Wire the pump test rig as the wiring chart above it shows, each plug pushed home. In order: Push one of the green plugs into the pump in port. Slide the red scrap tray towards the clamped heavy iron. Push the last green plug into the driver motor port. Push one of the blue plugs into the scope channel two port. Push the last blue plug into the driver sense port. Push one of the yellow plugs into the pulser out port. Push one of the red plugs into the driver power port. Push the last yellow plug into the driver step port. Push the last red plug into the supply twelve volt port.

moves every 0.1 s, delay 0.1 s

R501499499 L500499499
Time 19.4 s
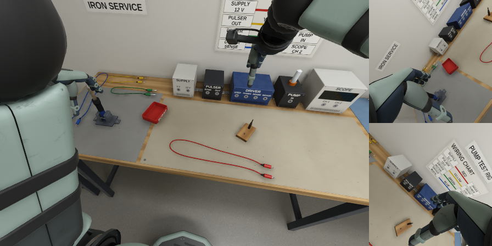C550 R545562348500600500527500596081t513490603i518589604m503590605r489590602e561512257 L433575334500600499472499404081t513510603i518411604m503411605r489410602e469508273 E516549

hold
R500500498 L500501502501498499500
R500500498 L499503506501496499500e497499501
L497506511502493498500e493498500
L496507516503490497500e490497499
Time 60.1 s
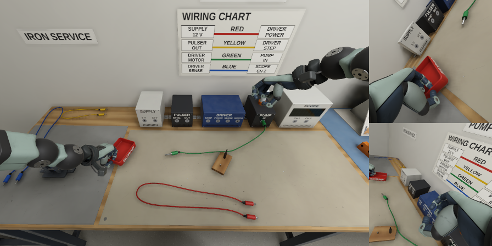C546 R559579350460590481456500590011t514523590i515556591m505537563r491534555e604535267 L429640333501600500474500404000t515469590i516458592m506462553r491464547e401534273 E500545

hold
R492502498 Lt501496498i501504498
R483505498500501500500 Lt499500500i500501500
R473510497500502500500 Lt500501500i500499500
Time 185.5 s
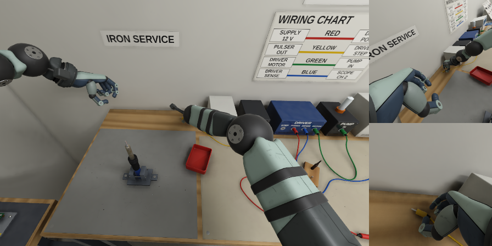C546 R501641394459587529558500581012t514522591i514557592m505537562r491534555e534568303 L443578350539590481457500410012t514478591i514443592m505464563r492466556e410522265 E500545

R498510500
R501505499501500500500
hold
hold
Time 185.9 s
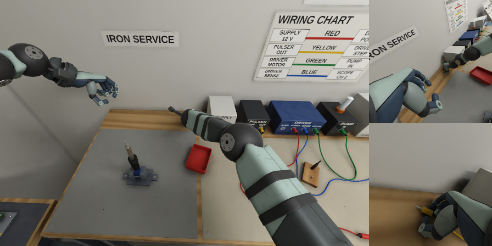C546 R500643395459587529558500581012t514522591i514557592m505537562r491534555e532572303 L443578350539590481457500410012t514478591i514443592m505464563r492466556e409521266 E500545

hold
Rt500502500i500498500
Rt500505500i500495500
hold
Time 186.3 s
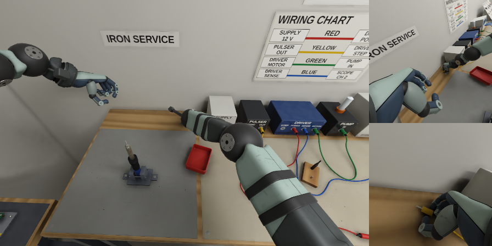C546 R500644395459587529558500581009t515524591i514555592m505537562r491534555e532572303 L443578350539590481457500410012t514478591i514443592m505464563r492466556e410522266 E500545

Ri501495500
Ri501495500
Ri501495500
Rt500502500i500500499
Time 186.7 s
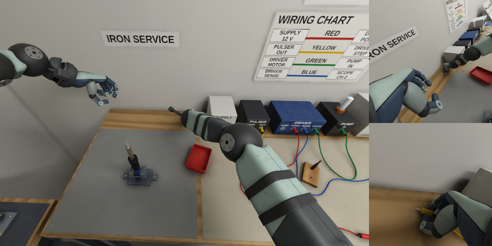C546 R500644395459587529558500581004t515527591i515549592m505537562r491534555e532572303 L443578350539590481457500410012t514478591i514443592m505464563r492466556e410522266 E500545

Rt500500499i500497498
Rt500504497i501494496m500500498r500500498
Rt501507496i502490495m500500497
Rt500506497i501493497r500500498
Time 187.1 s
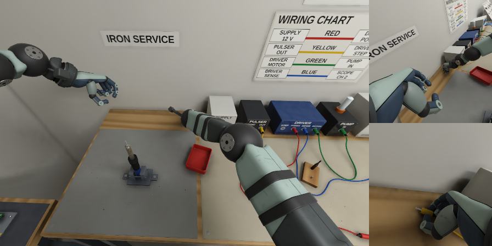C546 R500644395459587529558500581002t515527590i516547591m505537560r491534553e532572303 L443578350539590481457500410012t514478591i514443592m505464563r492466556e410522266 E500545

Rt500505498i500496499m500500497r500500498
Rt500504499i500497500r500500498
Rm500500497r500500498
Ri501496498r500500498
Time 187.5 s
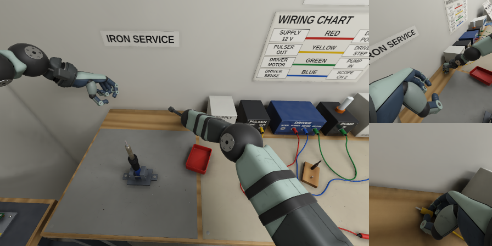C546 R500644395459587529558500581002t515527590i515548592m506537557r491534551e532572303 L443578350539590481457500410012t514478591i514443592m505464563r492466556e410522266 E500545

R501498499t500505498i501495497m500500497r500501498
R501493499t500506497i501494496r500501498
R501488497t500507497m500500498r500501498
R503481492500502501500t501508497i502493497m500501498
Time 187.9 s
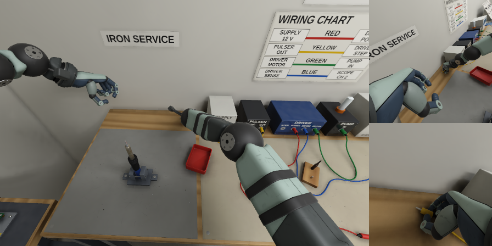C546 R500642395459587529558500581002t515527590i516547591m506537554r491535549e532570303 L443578350539590481457500410012t514478591i514443592m505464563r492466556e410522266 E500545

R504476484500503501500r500501499
R507471472500504500500i501493497r500501499
R510471461500504500500
R514475454t501509496i500492496
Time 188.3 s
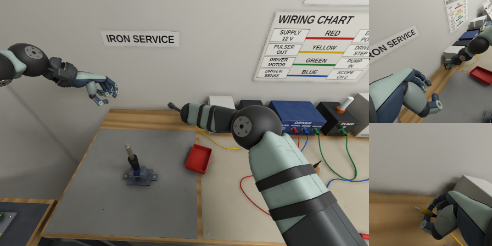C546 R502631384461586531562500578002t515528590i516547592m506538553r491536547e538553301 L443578350539590481456500410012t514478591i514443592m505464563r492466556e410522265 E500545

R516481451500501500500t501510495i501491495
R520486450501501499500t501512494i502490495
R523488452t502513493i503488494
R530490455500503500500t502515492i503487492
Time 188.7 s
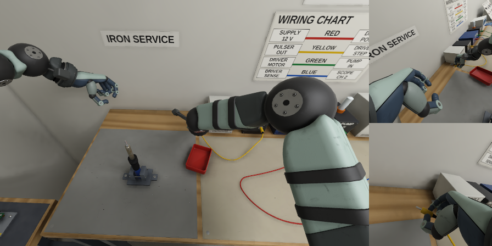C546 R510624365462586533563498577002t515528590i515547592m506538553r491536547e547537295 L443578350539590481456500410012t514478591i514443592m505464563r492466556e409522266 E500545

R537491461500507500500t502516491i503486491
R543494467500510499500
R547495473500512499500
R550496479500514499500
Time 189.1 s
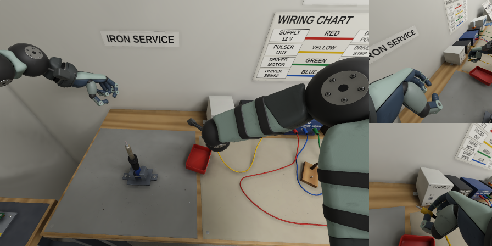C546 R527621351467586538573497569002t515528591i516546591m506538553r491536547e555529290 L443578350539590481456500410012t514478591i514443592m505464563r492466556e409522266 E500545

R551497484500514499500t502515491i503488492
R553498488501514499500t501510495i502492496
R554498491501513499500t500507496i501494497
R554499493500513499500
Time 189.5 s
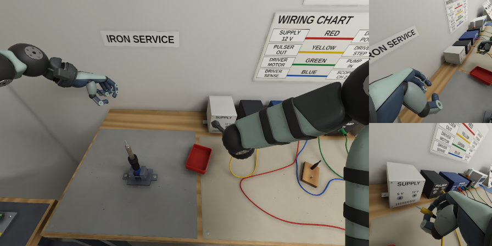C546 R549620346476586545585496553002t515528591i517547592m506538553r491536547e564526286 L443578350539590481457500410012t514478591i514443592m505464563r492466556e409522266 E500545

R554499494500513498500e527503495
R553500495501512498500t501508496e527504495
R554501496501512498500e527505495
R554501497500511499500
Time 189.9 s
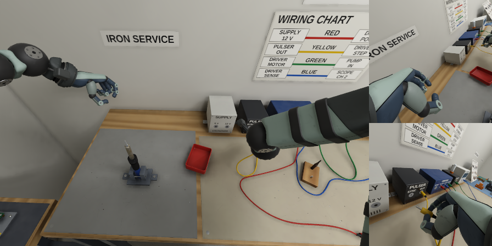C546 R572620345487586549593494537002t515528590i515547592m506538553r491536547e576527283 L443578350539590481457500410012t514478591i514443592m505464563r492466556e409522266 E500545

R553503498500511499500
R553505500500511499500
R552508501500511499500
R551513504501511499500
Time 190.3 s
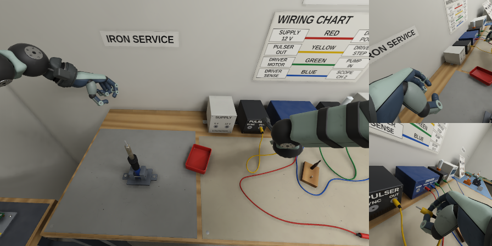C546 R594622345495586550597493522002t515528590i515547592m506538553r491536547e586530281 L443578350539590481457500410012t514478591i514443592m505464563r492466556e409522266 E500545

R547517509501511499500
R535521516500510499500
R522521520500508499500
R511517519500505500500
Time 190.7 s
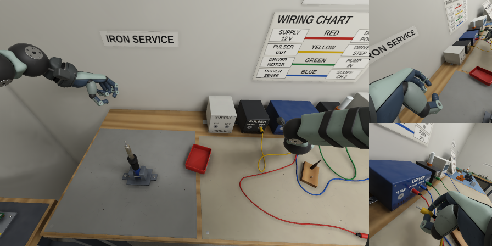C546 R609631351504586550599492507002t515528590i515547592m506538553r491536547e589540286 L443578350539590481457500410012t514478591i514443592m505464563r492466556e409522266 E500545

R505511514500503500500
R502505506
hold
hold
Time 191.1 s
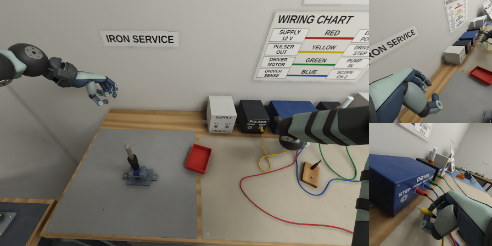C546 R611634355505586550600492505002t515528590i515547592m506538553r491536547e587543289 L443578350539590481457500410012t514478591i514443592m505464563r492466556e409522266 E500545

hold
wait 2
R499499499
hold
hold
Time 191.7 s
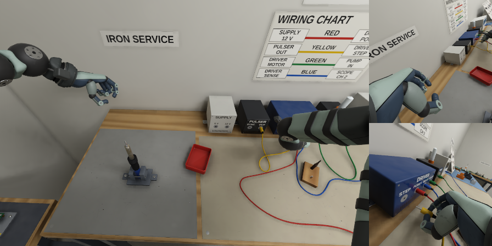C546 R611634355505586550600492505002t515528590i515547592m506538553r491536547e587543289 L443578350539590481457500410012t514478591i514443592m505464563r492466556e409522266 E500545

R500499500
R500499503
R500499507
R500499509
R500498510
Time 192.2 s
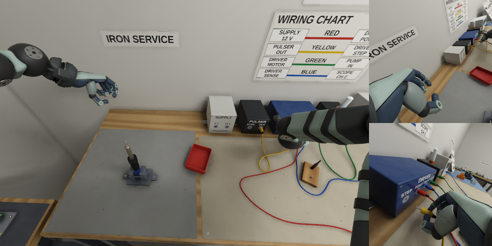C546 R611634357505586550600492505002t515528590i515547592m506538553r491536547e586544291 L443578350539590481457500410012t514478591i514443592m505464563r492466556e409522266 E500545

R500498510
R500498509
R500499507
R500499505
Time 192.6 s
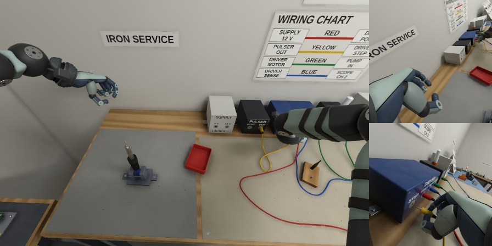C546 R611634362505586550600492505002t515528590i515547592m506538553r491536547e585546292 L443578350539590481457500410012t514478591i514443592m505464563r492466556e409522266 E500545

R500499503
R500499502
R500499502
hold
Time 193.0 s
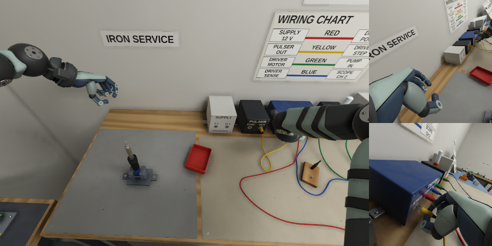C546 R611634364505586550600492505002t515528590i515547592m506538553r491536547e584546293 L443578350539590481457500410012t514478591i514443592m505464563r492466556e409522266 E500545

R500500500
hold
R500499500
hold
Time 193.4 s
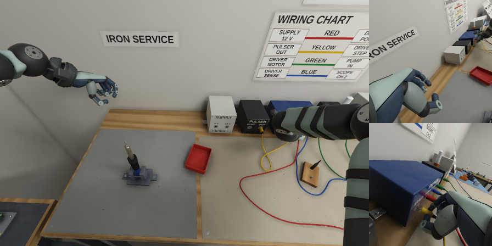C546 R611634364505586550600492505002t515528590i515547592m506538553r491536547e584546293 L443578350539590481457500410012t514478591i514443592m505464563r492466556e409522266 E500545

R500499500500501500500t501510495i502492496
R499498500498505500500t501514492i502488493
R497498501496509500500t502516490i503486491
R495497502494512500500t502519488i502484489
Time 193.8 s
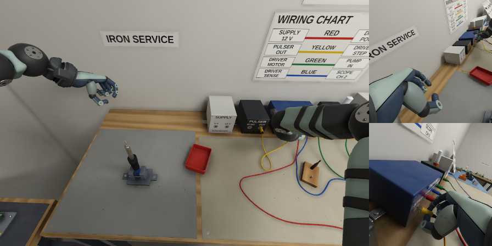C546 R611634364507587548600492500002t515528590i517547592m506538553r491536547e581547295 L443578350539590481457500410012t514478591i514443592m505464563r492466556e409522266 E500545

R496497503494512500500t504522486i503481487
R497497506497511500500t505524483i505479484
R498498508500510500500t505526480i506477481
R499499509502509500500t506528477i507476478
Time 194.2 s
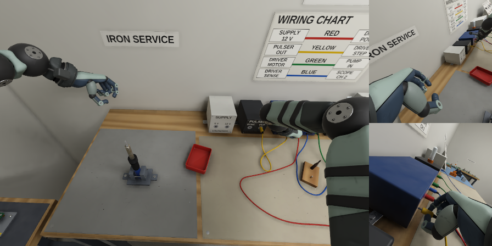C546 R609633365514590540598492485001t514529590i516547592m506538553r491536547e574552300 L443578350539590481457500410012t514478591i514443592m505464563r492466556e409522266 E500545

R499498510502509500500
R500498511502508500500
R499498513502506500500t507526479i507475476
R499498512
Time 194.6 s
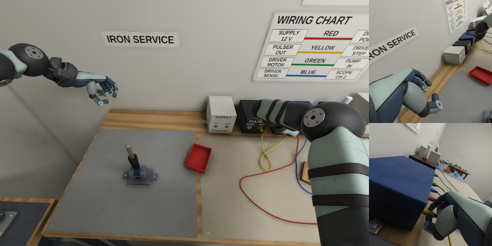C546 R609633368519590539596492472000t510530589i515547592m506538553r491536547e569558303 L443578351539590481457500410012t514478591i514443592m505464563r492466556e409522267 E500545

hold
hold
R499497505
R499497503501498500500
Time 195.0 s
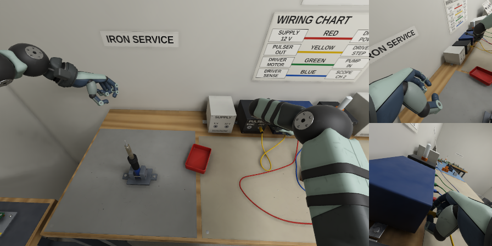C546 R609633369520590539595492471000t508531589i515547592m506538553r491536547e568559304 L443578351539590481457500410012t514478591i514443592m505464563r492466556e409522267 E500545

R498497501501497500500
R498497501
hold
hold
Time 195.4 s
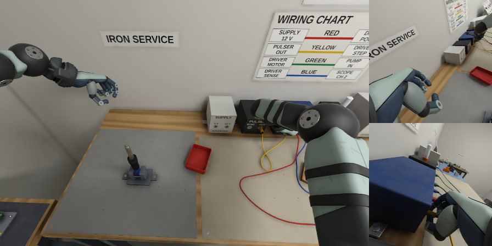C546 R609633368519590540596492472000t509531589i515547592m506538553r491536547e570557302 L443578350539590481456500410012t514478591i514443592m505464563r492466556e409522266 E500545

Rt505514492i503485490 L501500498
Rt499500500i500499500 L503500497
R498492499t500499500i500501500 L505500496
R498488496500499500500 L506501496
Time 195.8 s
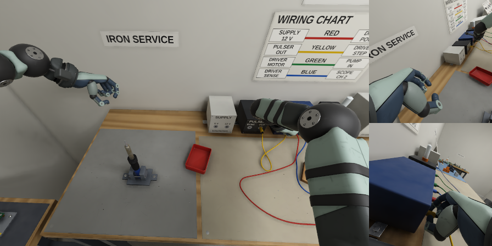C546 R609632368519589541596492473001t508530590i515549593m506538553r491536547e570556302 L444578349539590481457500410012t514478591i514443592m505464563r492466556e409521266 E500545

R498484491500497500500t501499500i500499499 L507501496500499500500
R498482488500493500500t501498500i500501499m500500501r500499501 L508500494
R497481487500488501500t503495501i499505500m500499505r500499504 L511500492
R495483488499484501500t504493501i499508500m500500505r500499504 L513501492500499500500
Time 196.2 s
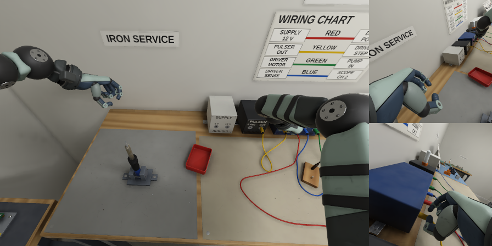C546 R608625364515589542598492482004t510528589i515550592m506538554r491535549e575546296 L448579347539590481457500410012t514478591i514443592m505464563r492466556e411519264 E500545

R493484490500482501500m500500505r500499505 L515502492500498499500
R491484491500481501500t503497501m500500505r500499504 L517503491
R490484492500481501500t502499500r500499504 L519504490500498500500
R489484492500481501500m500499503 L520504489500498500500
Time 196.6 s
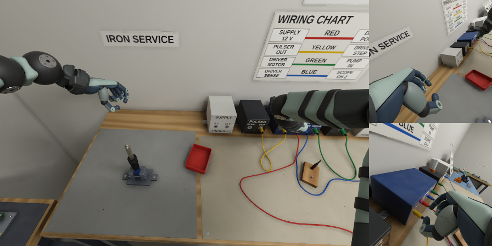C546 R604618361502590544599493510012t514523591i514556592m506537561r491534554e583535286 L454581344540590482460499408012t514478591i514443592m505464563r492466556e413517262 E500545

R488485493500481501500 L521504489500498499500
R488485494500481501500e520490477 L520505489500498499500
R487485494500481501500e520492477 L520506489500497499500
R486485494500481501500e518493477 L520506489500497500500
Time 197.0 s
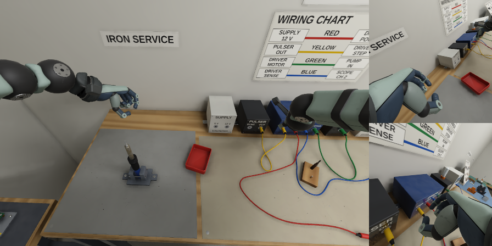C546 R598612359489589543593494536011t514523590i514557592m506536562r491533555e591530276 L463583340542589483463500407012t514478591i514443592m505464563r492466556e415515260 E500545

R486485494499481500500e516495478 L520506488500497500500
R486485495499481500500 L520507488500497499500
R486485496500482501500 L519507489500497499500
R486485496500482501500 L519507490500497499500
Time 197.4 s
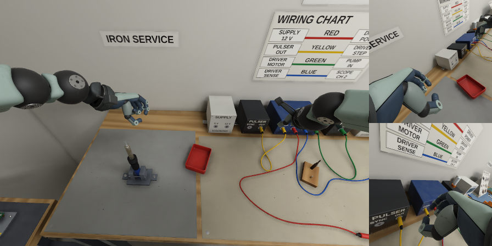C546 R592606357477590538580495560011t514522590i514557592m506536562r491533555e598528267 L471586336543589485467500406012t514478591i514443592m505464563r492466556e419513259 E500545

R485485496499481501500 L519508489500497499500
R485485495499481501500 L520508489500496499500
R485485495500481501500 L519508489500496499500
R485485496500481500500 L519509489500497499500
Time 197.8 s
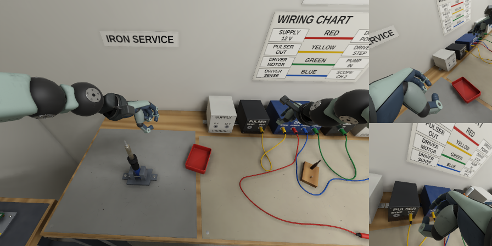C546 R585600355467590530560496580011t514522590i514557592m506536562r491533555e603528259 L480589332545588487472500404012t514478591i514443592m505464563r492466556e423511259 E500545

R485486497499481500500 L518509490500497499500
R484486497499481500500 L518510490500497499500
R484486497499481501500 L518510490499496499500
R484485497500481501500 L518510489500496499500
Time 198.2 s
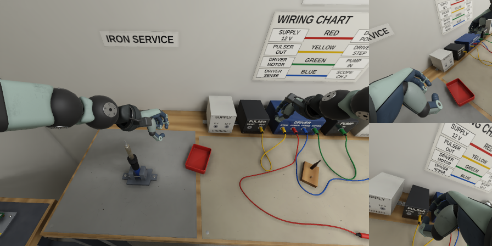C546 R579594354460590518536497593011t514522590i514557592m506536562r491533555e605529256 L488594328547588489477500403012t514478591i514443592m505464563r492466556e428510261 E500545

R484485497500481501500 L518511489500497499500
R484486496499481500500 L517512490500497499500
R484486497499482500500 L517512491500497499500
R483486497499482500500 L516512490500497499500
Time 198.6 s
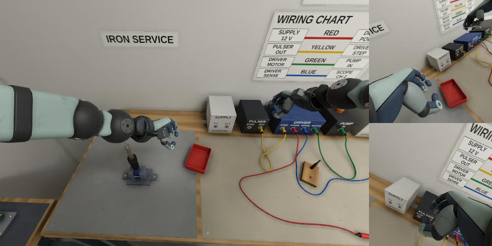C546 R572589352456590506510498600011t514522590i514557592m506536562r491533555e605529256 L495599324548587491481500402012t514478591i514443592m505464563r492466556e435509263 E500545

R484486497500481500500 L516511490500498499500
R484486497500481500500 L515511491500498499500
R484487498499481500500 L513510493500498500500
R484487498499482500500 L510509493
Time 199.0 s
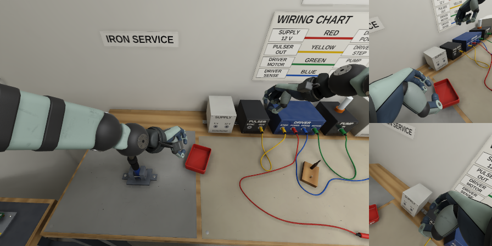C546 R566583351457590493482499598011t514522590i514557592m506536562r491533555e603528259 L502604321549587492485500401012t514478591i514443592m505464563r492466556e442509265 E500545

R485488498499482500500 L508508494
R486489497500484500500 L507507495
R488491497500488500500 L506506496
R491493498500492500500 L505505496
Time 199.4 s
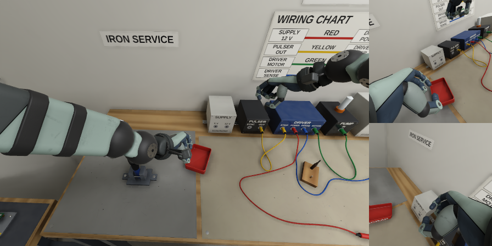C546 R560579350459590483460499592011t514522590i514557592m506536562r491533555e600528263 L505607319549587492485500401012t514478591i514443592m505464563r492466556e447510267 E500545

R494495498500496500500
hold
hold
hold
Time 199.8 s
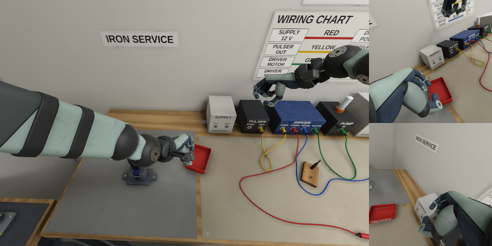C546 R559578350460590481457500590011t514522590i514557592m506536562r491533555e599528264 L506608319549587492485500401012t514478591i514443592m505464563r492466556e448510267 E500545

hold
hold
L498499499
R499499499 L497499499
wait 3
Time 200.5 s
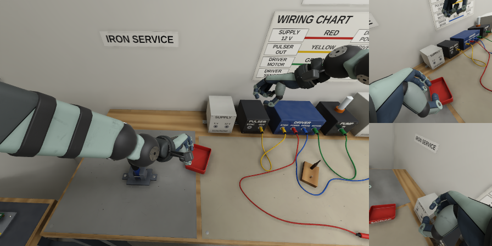C546 R559578350460590481457500590011t514522590i514557592m506536562r491533555e599528264 L506608319549587492485500401012t514478591i514443592m505464563r492466556e447510267 E500545

B499498500
B498493500
B495485500
B492477500
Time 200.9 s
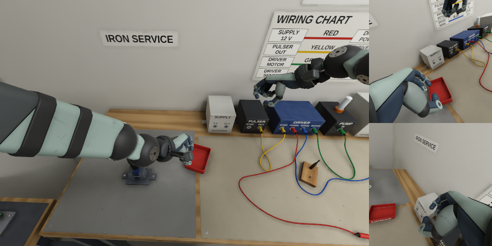C546 R559578350460590481457500590011t514522590i514557592m506536562r491533555e601528264 L506608318549587492485500401012t514478591i514443592m505464563r492466556e449510267 E500545

B489469499
B486462499
B484456499
B482450499
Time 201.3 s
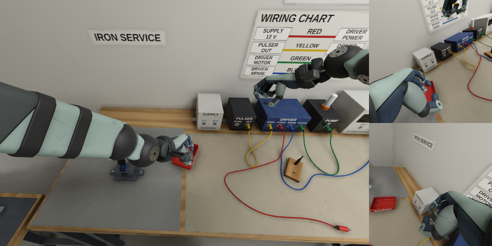C546 R559578350460590481457500590011t514522590i514557592m506536562r491533555e600528264 L506608318549587492485500401012t514478591i514443592m505464563r492466556e448510267 E500545

B481446499
B479441499
B478439499
B478436499
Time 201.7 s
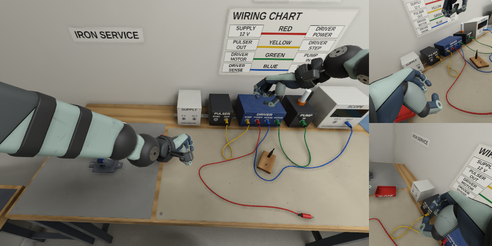C546 R559578350460590481457500590011t514522590i514557592m506536562r491533555e599528264 L506608319549587492485500401012t514478591i514443592m505464563r492466556e447510267 E500545

B477435499
B477435499
B477435499
B478437499
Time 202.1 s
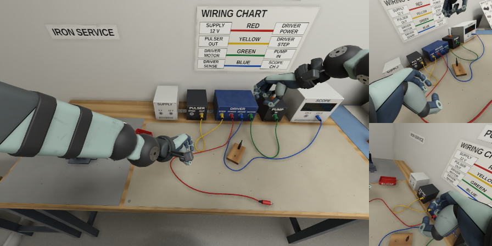C546 R559578350460590481457499590011t514522590i514557592m506536562r491533555e599528264 L506608319549587492485500401012t514478591i514443592m505464563r492466556e447510267 E500545

B478440499
B479443499
B481447499
B484452499
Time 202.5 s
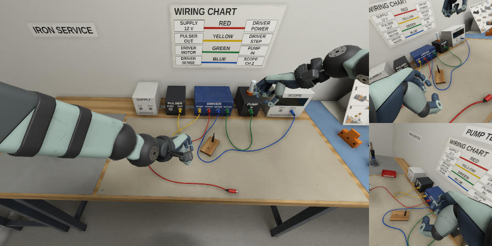C546 R559578350460590482457499590011t514522590i514557592m506536562r491533555e599528265 L505608319549587492485500401012t514478591i514443592m505464563r492466556e447510267 E500545

B486459499
B488466499
B490473500
B493481500
